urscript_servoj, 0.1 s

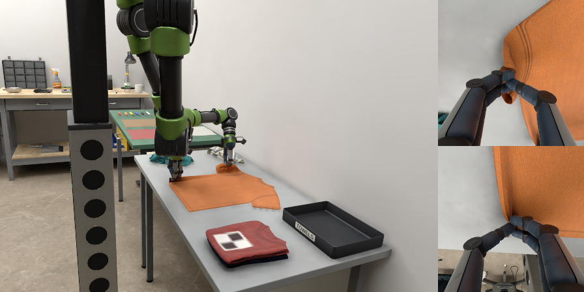R joints -66 7 81 25 -55 138, 238 237 831, 0 0 -100, 17 -99 0, 0, tips 0 -3 141, 12 7 145, -12 6 144. L joints 16 16 71 35 -107 64, 531 285 850, 1 0 -100, -26 -97 0, 0, tips 0 0 140, 12 -3 143, -12 -3 144. Torso joints 733. Base. Camera -172 -1111 1372, 41 87 -27, 91 -41 5
servoj([-1.1600, 0.1142, 1.4132, 0.4449, -0.9595, 2.4052]) # right
rq_move(255) # right
set_thumb([0.000, -0.003, 0.141]) # right
set_index([0.012, 0.007, 0.145]) # right
set_middle([-0.012, 0.006, 0.144]) # right
servoj([0.2729, 0.2870, 1.2455, 0.6146, -1.8647, 1.1158]) # left
rq_move(255) # left
set_thumb([0.000, 0.000, 0.140]) # left
set_index([0.012, -0.003, 0.143]) # left
set_middle([-0.012, -0.003, 0.144]) # left
set_torso([0.733])
set_base([0.000, 0.000, 0.0000])

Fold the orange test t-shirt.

servoj([-1.1463, 0.0726, 1.4702, 0.4706, -0.9411, 2.3930]) # right
set_thumb([0.000, 0.014, 0.131]) # right
set_index([0.012, -0.009, 0.136]) # right
set_middle([-0.012, -0.009, 0.137]) # right
servoj([0.2379, 0.2479, 1.3462, 0.6298, -1.8650, 1.1825]) # left
set_thumb([0.000, -0.015, 0.131]) # left
set_index([0.012, 0.011, 0.136]) # left
set_middle([-0.012, 0.011, 0.136]) # left
set_base([0.000, 0.000, 0.0001])
